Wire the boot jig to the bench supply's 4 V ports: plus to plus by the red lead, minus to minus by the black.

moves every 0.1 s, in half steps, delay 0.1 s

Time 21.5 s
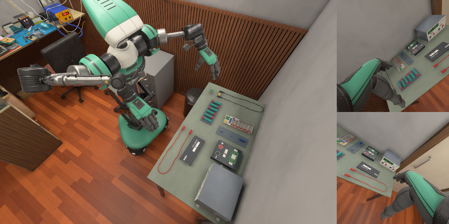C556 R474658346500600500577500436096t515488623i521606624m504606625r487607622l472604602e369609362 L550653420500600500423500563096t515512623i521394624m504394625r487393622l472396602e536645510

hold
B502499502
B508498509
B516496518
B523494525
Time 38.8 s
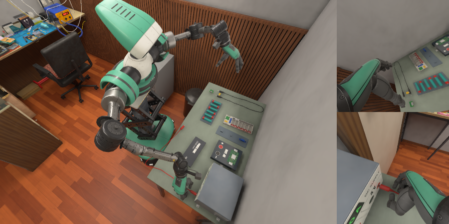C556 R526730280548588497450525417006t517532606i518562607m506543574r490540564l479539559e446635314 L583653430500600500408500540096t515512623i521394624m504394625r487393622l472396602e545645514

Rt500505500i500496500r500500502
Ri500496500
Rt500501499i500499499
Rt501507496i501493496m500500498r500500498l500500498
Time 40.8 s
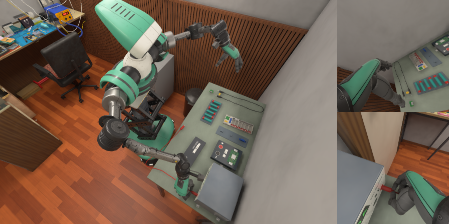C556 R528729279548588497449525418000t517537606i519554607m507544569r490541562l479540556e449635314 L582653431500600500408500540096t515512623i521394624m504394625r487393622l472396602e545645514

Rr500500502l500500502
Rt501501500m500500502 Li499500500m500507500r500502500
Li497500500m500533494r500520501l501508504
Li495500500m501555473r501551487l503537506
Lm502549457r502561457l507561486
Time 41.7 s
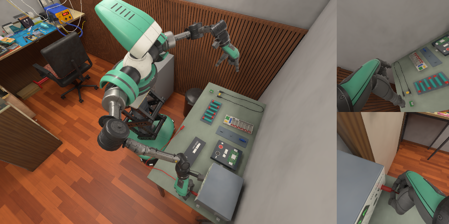C556 R528729279548588497449525418000t517537606i519555607m507544572r490541563l479540558e449635314 L582653431500600500408500540071t515512623i515395624m506456579r490460570l479462564e545645514

L503504495t500498501i500507502m500500496r500500497l500499495
R507498496r500500501 L494510489505504497500t500492501i500512501
R502498500 L481522479513510493500t500488501i500515498
R498500502m499500501 L464540463514512491500t500487501i500511494
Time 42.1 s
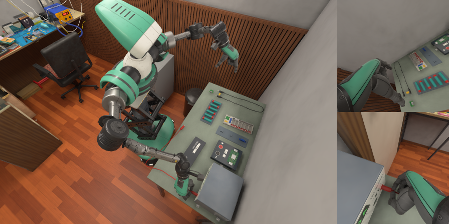C556 R528729279548587497450525417000t517537606i519555608m507544572r490541564l479540558e448635314 L580655429502600504410501543059t515506624i515408625m506456575r490460567l478461560e546646513

R495500505t501500500l500500501 L445554450514512491500i500511487
R495500505t501499500i500501500 L436562446514510491500i501511485
R495498503t500499500i499502500m500500501r500499501 L435564444512510491500t500499497i501510489
R488482501t500493500i499509500m500500502l500500501 L436564446511510494500t500495493i501510496
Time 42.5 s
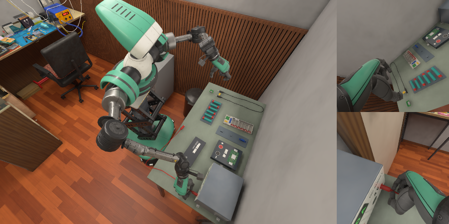C556 R527729280548587497450525417000t518536606i519556608m506544573r490541565l478539559e447635314 L568668418510598514414502550041t515496624i516424608m506456575r490460567l478461560e549648504

R478464503t500492501i499509500r500500501 L436564448509508494500t500489485i501510499e511506447
R467446507 L436564446509508494500t501489484i501505500e510506443
R455434511t500498500i500502500 L436562446509508494500t501491489i501505500e508514433
R441438522t499494501i499505500 L436566448509506494500t501491495
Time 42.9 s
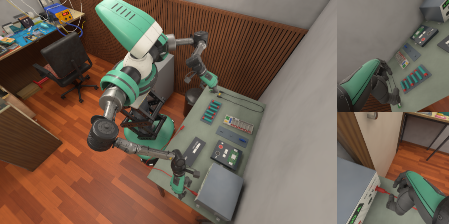C556 R519716282548587497450525417010t518529607i518565608m506544574r490540566l478539559e434633313 L553684405517596521417502556022t517482607i518433608m506457575r490460567l478461560e551651491

R433450532t498490500i498511500 L440564449507506494500t501490499
R441468531t498488502i498515503 L453552459505506497500t500496499i500503499r500500499e497504439
R457480527t497487506i498513506 L463538471505506497500t500493497i501510495m500500497r500500498l501500498e497484456
R466484525500498500500 L470530476504504497500t500499500i499500500m500500499r499500500l501500500e496488462
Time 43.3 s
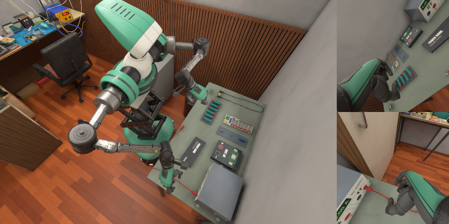C556 R508711287548587498450526418031t515516610i515580612m506544574r490540566l478539559e414646314 L544694398520595525419502559012t517474606i518438606m506457574r490460566l479461559e551652478

R466484523498500500500e454642522 L470532476504504497500t501497501m500500501
R448482527e454618536 L460544467505504497500t500500501i499495502r500500501l500500501
R432476535t501500500e449598548 L448560458507506494500t500499500
R435476530t501500500e456570544 L441570451509508494500t500499500
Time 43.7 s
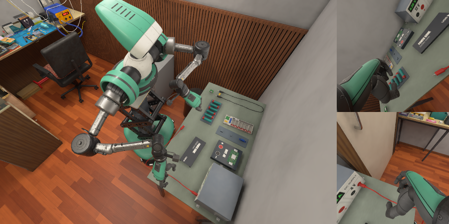C556 R498706295549587498450526417037t514511614i515583614m506544574r490540566l478539559e404674321 L535704391524593528421502562011t517472606i518435608m506457574r490460566l479461560e548654466

R453482520 L441572451511510494500
R474492512 L445574454511508494500
R491498506 L450574457509508494500e460554435
R498500502 L461564469505506495500e465564460
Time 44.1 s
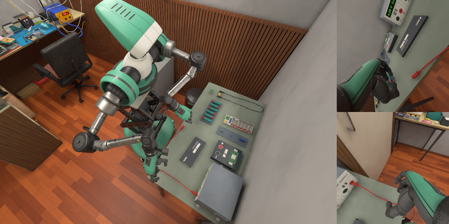C556 R492704298548587498450526417037t515511614i515583614m506544574r490540566l478539559e399680326 L524720381530589534425500567010t517471607i518435608m506457575r490460566l479461560e541663449

L476548483502504498500e476560483
L488528492e485542497
Le492528502
L500500500
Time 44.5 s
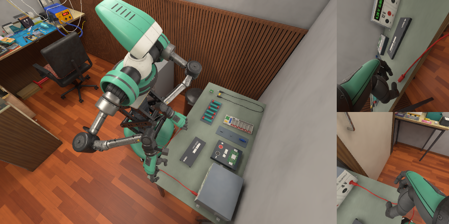C556 R492704298548588498450525417037t515511614i515583614m506544574r490540566l478539559e400680326 L520726378532588534427500568010t517471607i518435608m506457575r490460566l479461560e537673447

L500502500e497516505
Le496514503
hold
hold
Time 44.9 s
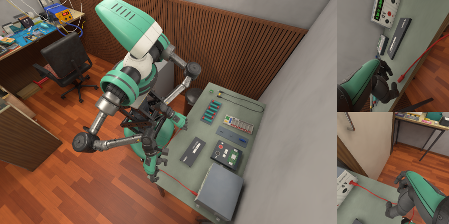C556 R492704298548588498450525417037t515511614i515583614m506544574r490540566l478539559e400680326 L520727378532588534427500568010t517471607i518435608m506457575r490460566l479461560e536675448

hold
L504516501500498500500e495520507
L507534503e490538512
L505538503e487544515
L503534504e486542513
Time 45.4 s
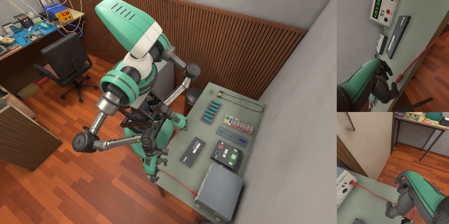C556 R492704298548588498450525417037t515511614i515583614m506544574r490540566l478539559e400680326 L521731378531588535426500567010t517471607i518435608m506457575r490460566l479461560e534682450

L502526502e488532511
L500520502e491524506
L500512500e491518504
Le493516504
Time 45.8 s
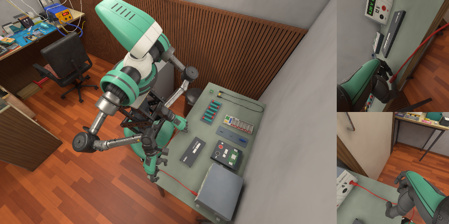C556 R492704298548588498450525417037t515511614i515583614m506544574r490540566l478539559e400680326 L521737378532588535426500567010t517471606i518435608m506457575r490460566l479461560e532688451

hold
hold
hold
Lt500495500i500504501
hold
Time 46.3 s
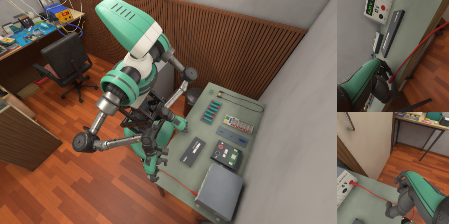C556 R492704298548588498450525417037t515511614i515583614m506544574r490540566l478539559e400680326 L521737378532588534426500567010t517471606i518435607m506457575r490460566l479461560e532689452

Li501505500
Li501505500
Lt500499500i500505500
Lt501502500i499500500
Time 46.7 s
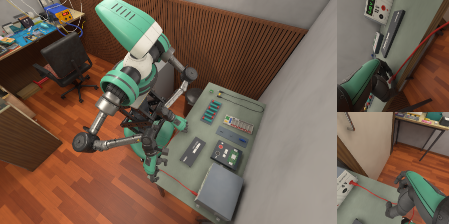C556 R492704298548588498450525417037t515511614i515583614m506544574r490540566l478539559e400680326 L522737378532588534426500567003t517466607i518440608m506457574r490460566l479461560e532688452

Lt501498498i501503498m500500499r500499499l500500499
Lt501493496i501507496m500500497r500500497l500500497
Lt501490495i502510495l501500497
Lt501493497i502507497m500500497r500500497
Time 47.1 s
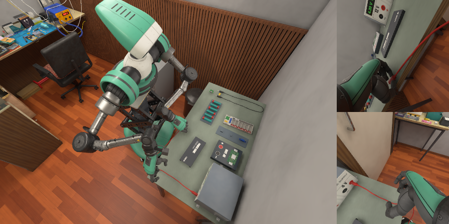C556 R492704298548588498450525417037t515511614i515583614m506544574r490540566l478539559e400680326 L522737378532588534426500567002t518466605i518441607m506457572r490460564l479461557e532689452

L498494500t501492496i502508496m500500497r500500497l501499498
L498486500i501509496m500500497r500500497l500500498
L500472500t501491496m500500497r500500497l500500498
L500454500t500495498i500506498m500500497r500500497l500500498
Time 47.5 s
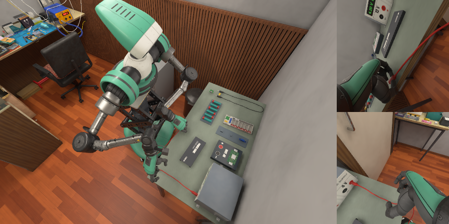C556 R492704298548588498450525417037t515511614i515583614m506544574r490540566l478539559e400680326 L521735378532588534426500567001t518465605i519442607m506457569r490460561l479460555e532688452

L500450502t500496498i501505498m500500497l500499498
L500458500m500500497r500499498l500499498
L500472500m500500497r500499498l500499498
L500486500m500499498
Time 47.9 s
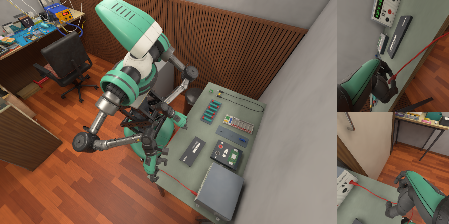C556 R492704298548588498450525417037t515511614i515583614m506544574r490540566l478539559e400680326 L521726378532588534426500567001t518466606i518442608m506457565r490460558l479459552e533685451

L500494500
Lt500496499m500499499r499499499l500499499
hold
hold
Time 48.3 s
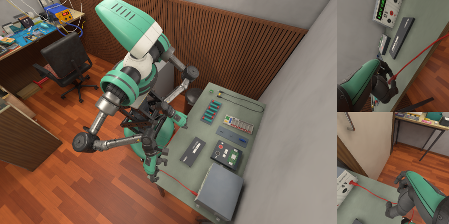C556 R492704298548588498450525417037t515511614i515583614m506544574r490540566l478539559e400680326 L521724378532588534426500567002t518466606i518442608m506455563r490459556l478458551e534685451

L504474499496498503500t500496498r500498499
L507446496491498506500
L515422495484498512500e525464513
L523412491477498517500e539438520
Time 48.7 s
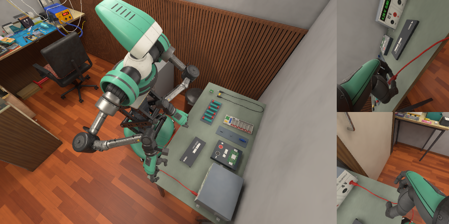C556 R492704298548588498450526417037t515511614i515583614m506544574r490540566l478539559e400680326 L522717378528591531425501567002t518466606i518442608m506455563r490457556l478458551e536681452

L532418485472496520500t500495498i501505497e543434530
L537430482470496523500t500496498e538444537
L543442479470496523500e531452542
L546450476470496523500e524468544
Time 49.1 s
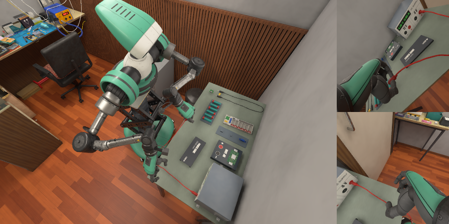C556 R492704298548588498450526417037t515511614i515583614m506544574r490540566l478539559e400680326 L529700373513599511423503564002t517466606i519442608m506455563r490457556l478458550e545668459

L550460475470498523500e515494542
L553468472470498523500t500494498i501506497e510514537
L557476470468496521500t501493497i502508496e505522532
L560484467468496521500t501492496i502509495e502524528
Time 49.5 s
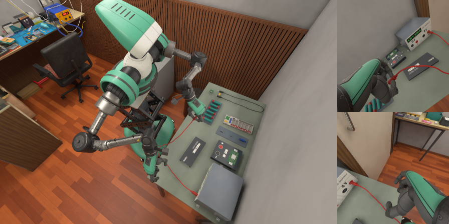C556 R492704298548588498450525417037t515511614i515583614m506544574r490540566l478539559e400680326 L539692367496599489422504562002t517466606i519442608m506455563r490457556l478458550e547669467

L560492467468496523500t501491496
L560500467470496523500t501490495i501510493
L560508467470496521500i501510494
L559514467468496521500t502489495i502511493
